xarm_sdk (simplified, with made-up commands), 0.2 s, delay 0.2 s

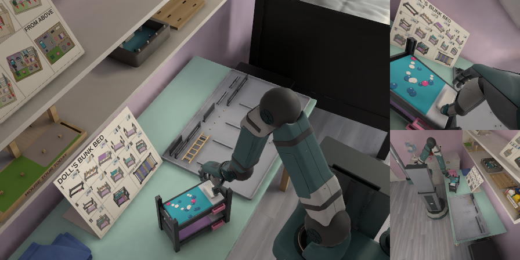R -13 -424 202, 8 -5 -100, -33 -94 2, 60, tips 15 9 125, 21 83 125, 4 84 126. Base. Camera 724 81 1508, -53 -40 -75, -60 80 -1
arm.set_servo_cartesian([-13.1, -424.4, 201.5, 178.9, -5.2, -19.0])
arm.set_gripper_position(527)
arm.move_thumb(15.2, 8.9, 124.7)
arm.move_index(20.7, 83.4, 125.4)
arm.move_middle(3.9, 83.6, 125.6)
base.move(0.0, 0.0, 0.0)

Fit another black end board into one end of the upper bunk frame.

arm.set_servo_cartesian([-12.8, -424.2, 250.9, 179.0, -5.3, -18.9])
arm.set_gripper_position(517)
arm.move_thumb(15.5, 10.0, 124.7)
arm.move_index(20.8, 83.5, 125.4)
arm.move_middle(4.0, 83.6, 125.8)
base.move(-0.2, 0.0, 0.0)
